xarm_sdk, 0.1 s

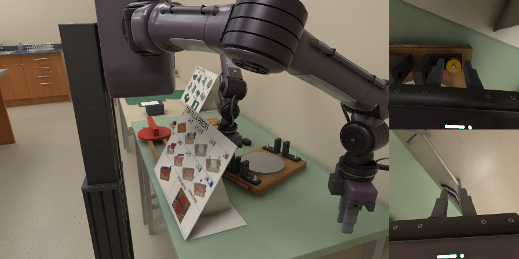R 463 -422 968, -1 0 -100, -34 -94 0, 22. L 331 61 882, 0 0 -100, -42 91 0, 35. Base. Camera 64 -868 1396, 14 92 -37, 99 -16 -2
right.set_servo_cartesian([463.3, -421.6, 968.1, 180.0, 0.4, -20.1])
right.set_gripper_position(172)
left.set_servo_cartesian([330.8, 61.0, 881.6, 179.8, 0.0, -155.0])
left.set_gripper_position(273)
base.move(0.0, 0.0, 0.0)

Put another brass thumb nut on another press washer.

right.set_servo_cartesian([463.4, -421.6, 968.0, 179.9, 0.4, -20.1])
left.set_servo_cartesian([331.0, 61.1, 894.6, 179.8, 0.0, -155.0])
base.move(0.0, -0.1, 0.0)
